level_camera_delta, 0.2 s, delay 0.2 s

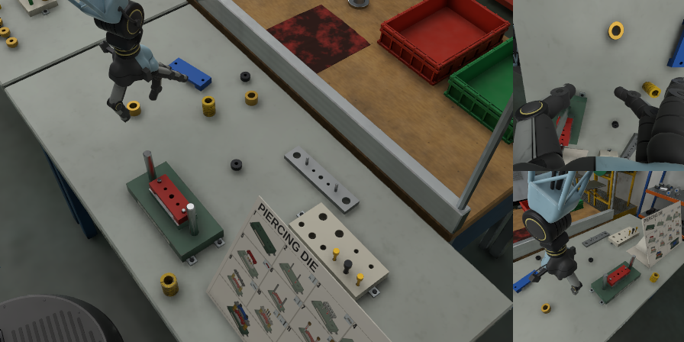R -291 1118 1046, 2 100 2, 67 -2 74, 70, tips 0 -54 176, 30 121 160, 0 39 178, -30 125 157. Base. Camera 2118, 0 80 59, 100 0 0

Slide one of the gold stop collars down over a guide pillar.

R461547582501500500482t500512500i500503497m500494500r500500500 B500500500
